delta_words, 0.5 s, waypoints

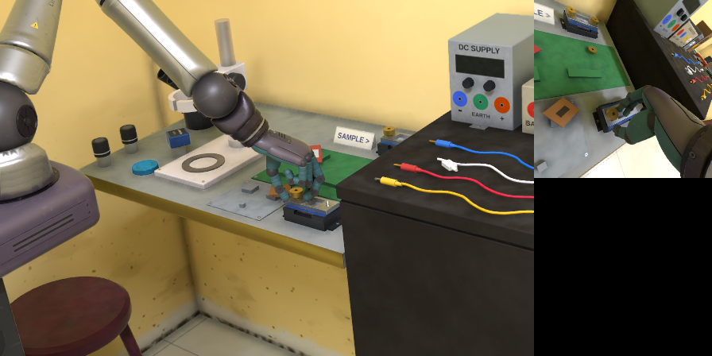R -37 692 1434, 0 100 0, 100 0 0, 24, tips 15 28 124, 24 67 126, 6 66 125, -10 40 66, -22 39 60. Camera 742, -5 41 91, 99 13 0

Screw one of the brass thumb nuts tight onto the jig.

R left 6 down 1 away 40 tipaway 0 close 1t500500500i500499499m500500500r500500500l501501499
